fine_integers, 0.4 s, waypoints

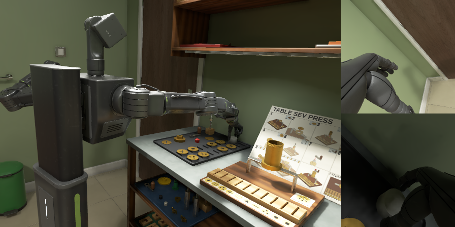R 740 -311 875, 0 0 -100, 99 -17 0, 62, tips 13 2 104, 20 77 105, 5 76 105, -8 34 56, -18 33 51. L 294 609 1079, 31 14 -94, -85 -40 -34, 81, tips 13 10 103, 18 -89 104, 3 -90 105, -11 -90 102, -24 -88 86. Base. Camera -476 -766 1304, 78 58 -24, 61 -79 6
74038,-31136,87508,-24023,-20194,50,6179,1287,209,10442,2028,7657,10523,549,7639,10523,-808,3358,5582,-1807,3277,5059,29402,60880,107895,-23933,15266,-2683,8060,1265,1035,10330,1774,-8905,10425,333,-8955,10524,-1054,-9011,10210,-2366,-8789,8574,0,0,0

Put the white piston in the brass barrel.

73942,-31123,87558,-24029,-20200,46,5198,1287,709,10442,2028,7157,10523,549,7139,10523,-807,3358,5590,-1794,3278,5067,29388,60880,107896,-23928,15264,-2675,8060,1265,1035,10330,1774,-8905,10425,333,-8955,10524,-1054,-9011,10210,-2366,-8789,8573,-8,-19,-1
